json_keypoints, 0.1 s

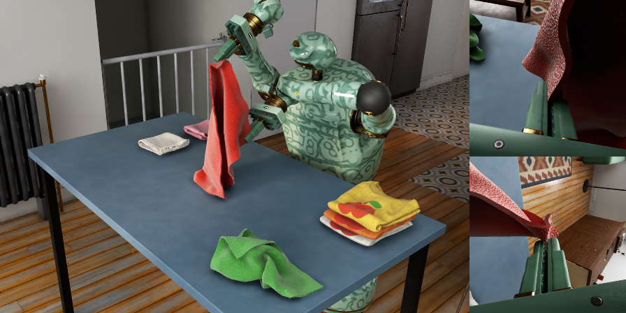R 628 24 1226, 78 -11 -62, 63 19 75, 3. L 587 100 999, 85 2 -53, -2 -100 -7, 3. Base. Camera 1529 1162 1553, -59 -70 -40, -77 64 0
{"right": {"points": [534.7, 37.2, 1300.7, 620.7, 21.4, 1217.8, 635.0, 25.8, 1235.0]}, "left": {"points": [485.5, 97.1, 1062.9, 586.8, 88.3, 998.1, 587.3, 111.6, 999.8]}, "base": [0.0, 0.0, 0.000]}

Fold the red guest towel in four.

{"right": {"points": [539.5, 12.4, 1300.9, 625.4, 1.4, 1217.0, 639.8, 5.4, 1234.4]}, "left": {"points": [492.2, 109.4, 1085.1, 592.2, 101.1, 1018.5, 594.4, 120.7, 1022.2]}, "base": [0.0, 0.1, 0.000]}
